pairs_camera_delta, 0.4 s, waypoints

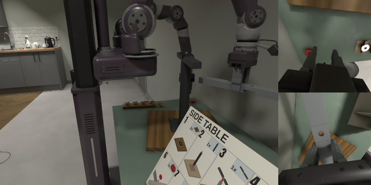R 349 -20 599, 2 95 32, -80 21 -57, 34. L 314 -7 1151, 4 95 31, -99 -1 15, 42. Base. Camera 478, -4 -95 -32

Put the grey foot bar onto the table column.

R: position x=-7 y=-3 z=-3 rotation rx=-0.4 ry=+0.3 rz=-0.9 grip=-10 | L: position x=-6 y=-3 z=-2 rotation rx=+0.1 ry=+0.1 rz=-0.5 | base forward=-77 left=-23 turn_left=+9.8
